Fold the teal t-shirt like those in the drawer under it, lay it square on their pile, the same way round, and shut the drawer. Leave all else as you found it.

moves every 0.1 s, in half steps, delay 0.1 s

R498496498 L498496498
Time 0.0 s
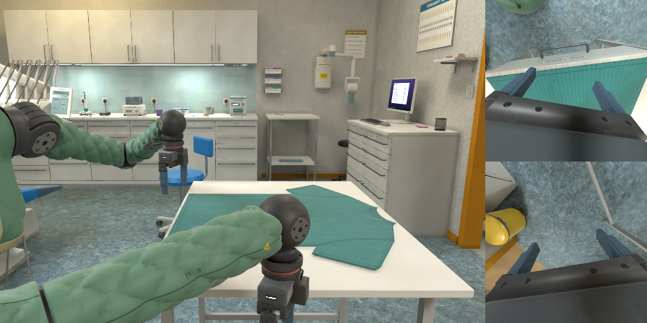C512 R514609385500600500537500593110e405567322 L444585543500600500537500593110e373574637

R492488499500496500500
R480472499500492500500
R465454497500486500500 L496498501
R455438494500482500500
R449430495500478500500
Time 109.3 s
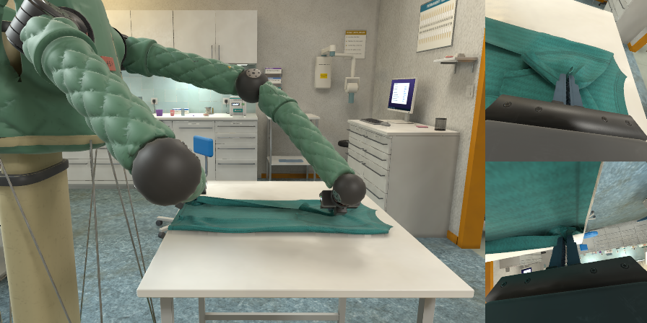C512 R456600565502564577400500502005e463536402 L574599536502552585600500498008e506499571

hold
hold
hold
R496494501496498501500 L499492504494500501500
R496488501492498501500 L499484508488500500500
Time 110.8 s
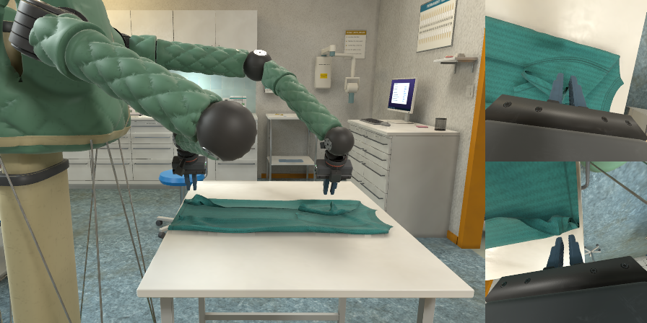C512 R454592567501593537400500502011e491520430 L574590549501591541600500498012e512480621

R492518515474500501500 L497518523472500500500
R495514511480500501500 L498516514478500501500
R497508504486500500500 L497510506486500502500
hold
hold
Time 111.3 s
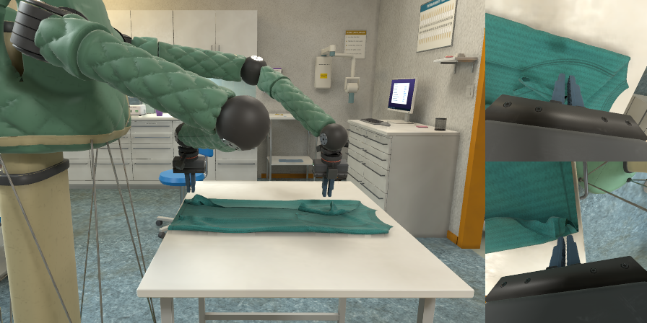C512 R454596569500598521400500502005e496519443 L574595552500597524600500498007e509484633

hold
hold
R498500502 L499496496494500499503
R501500506 L501494492486500500509
R504498512 L500492488478500499500
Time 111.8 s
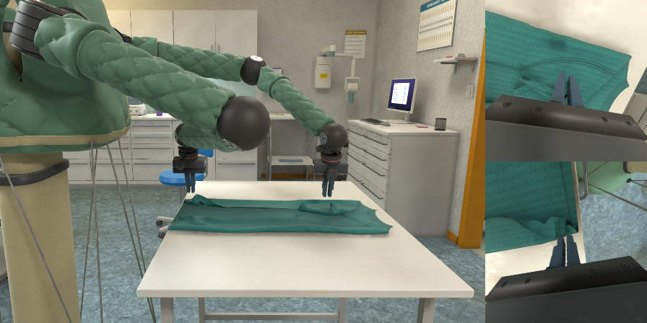C512 R454596570500598521400500501005e496519444 L574594551500598519600500498016e509484635

R504498514 L500490484472498500506e491522525
R504498514 L499488480470500500500
R506498511 L499488480470500500506
R506500511 L499494478470500500500
R503504508 L499498480470500500500
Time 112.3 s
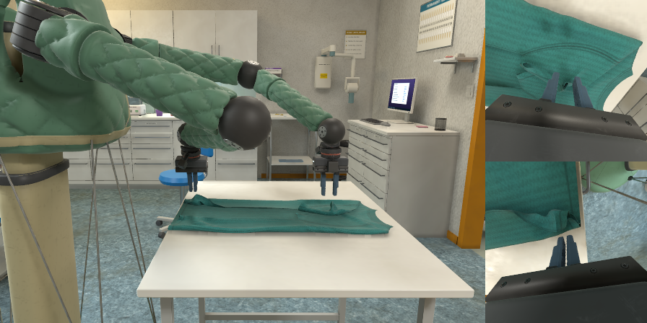C512 R456596573500598521400500502005e497519447 L575592546500600492600499498028e505489646

R503510504e500498500 L499508480470500500500
R500516500e497502496 L499518478470500502500
R499518496e495506493 L499524476470500502500
R499520494e495506491 L497524478472500500500
R499516496 L498520482476500499500
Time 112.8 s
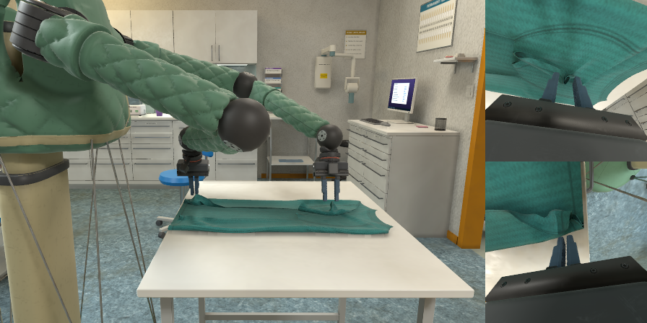C512 R456601573500598521400500502005e497521447 L575598541499594465600500498028e500501652

R497510496 L498512486482500500500
R497504496 L499506492
L497500496498500498500
R500498498
hold
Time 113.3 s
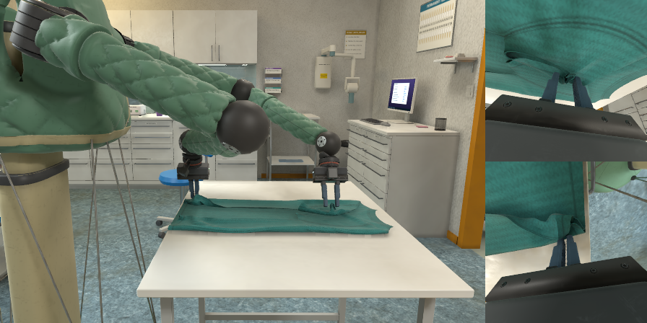C512 R456602573500598521400500501005e496522446 L575600539500590457600499498028e498506654

hold
hold
hold
R497496496
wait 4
L498498498
L498500498
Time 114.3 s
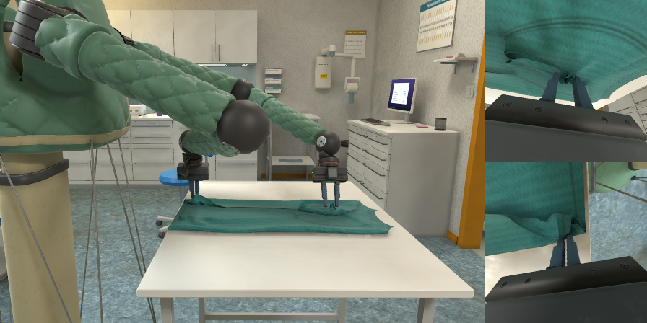C512 R457602573500598521400500502005e496521446 L575600539500590457600499498028e498506654

L499504496
L499504496
L499504496
hold
L498500498
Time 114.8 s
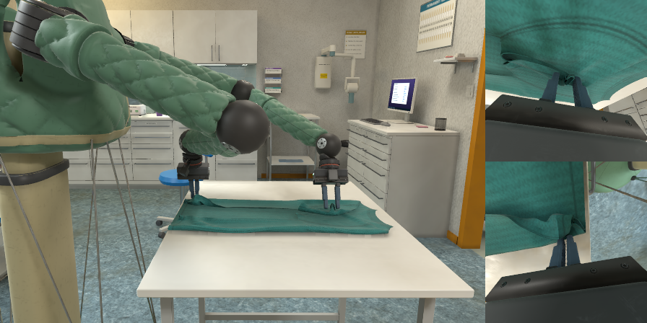C512 R457602573500598521400500502005e496521446 L575602538500590457600500498028e498507653

L498498498500500502472
hold
hold
hold
hold
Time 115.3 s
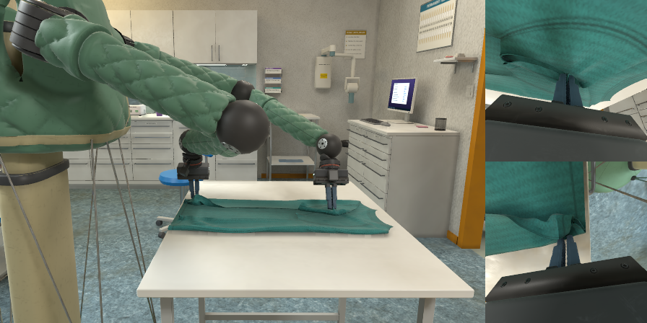C512 R457602573500598521400500502005e496521446 L575602538499590457600500498004e498507652

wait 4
R499500494 L497496496506498499500
R499500490502500500504 L497494494514498498500e520482465
R498502486 L496490488520500499500
R497502480502500500500 L498488486526500499500
R495502480502500500500 L498488486528500498500
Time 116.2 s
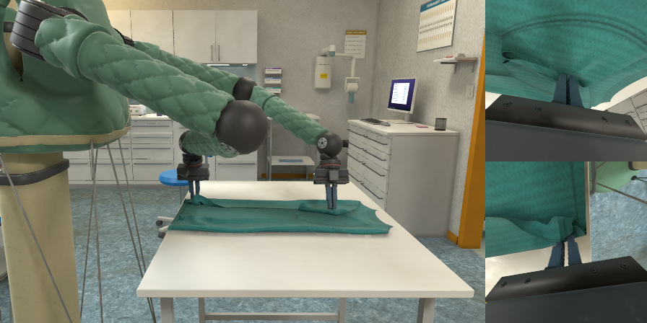C512 R457603571500598522400500502008e495522443 L575601537499595467600500499004e502501646

R496502482502500500500 L496488486528500498500
R498504482502500500500 L496488488528500500500
R498504482502500500503 L496490488528500500500
R497502480502500500500 L498490488528500498500
R497502480502502500506 L496492486528500498500e518484423
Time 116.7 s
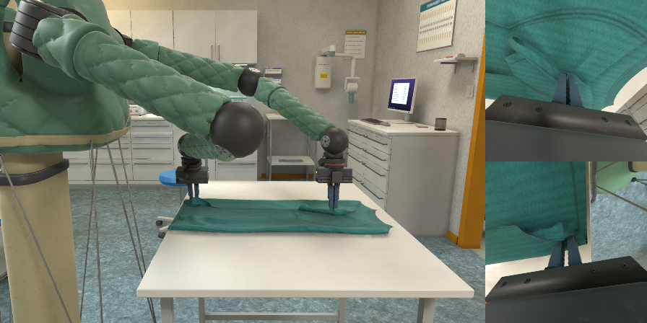C512 R456604566500597524400500501011e493522436 L575599534500600493600500498004e508493632

R495502480502502500500 L496492486528500498500e516486421
R493500481502500500504 L496494486528500500500e511494420
R495500478502500500500 L498496488526498501500e509502418
R497500478502500500504 L498498486526498499500
R495500480 L496498486528500498500
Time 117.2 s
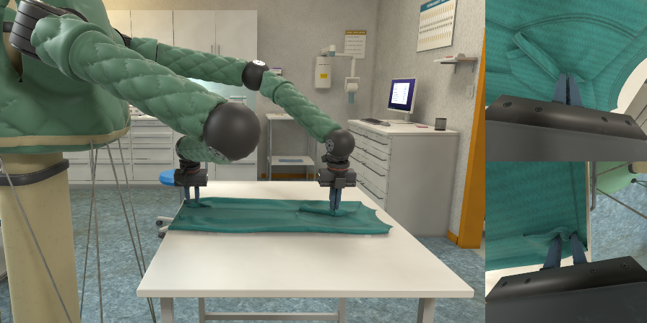C512 R456605560501597526400500502023e490522429 L575598530500598519600500499004e512488614

R495500480502500500505 L496500486528500500500
R495500480 L496498486528500500500
R495500480502500500503 L496498486528500498500
R495500478 L496498486526500499500
R495500478502500500504e492484471 L496502488526500499500
